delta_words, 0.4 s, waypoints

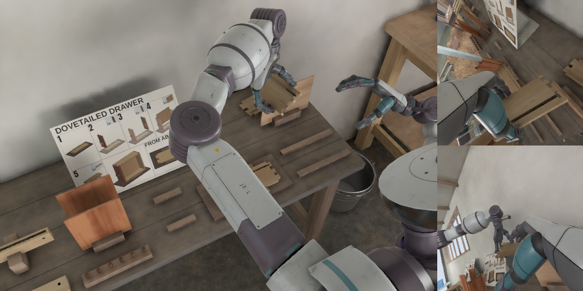R 388 971 908, -91 22 -34, -41 -54 73, 110, tips 22 -7 153, 30 123 155, 6 124 154. L 170 973 968, 63 78 -3, 69 -54 48, 84, tips 21 -7 154, 30 -111 155, 6 -112 154. Base. Camera 1266, -2 79 62, 100 3 0

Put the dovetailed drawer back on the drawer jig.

R right 0 tipaway 0 open 1t500500500i500499500m500500500 L right 69 up 28 near 41 tipnear 4 ccw 12 tipright 23 close 15t501472498i500518500m500508500
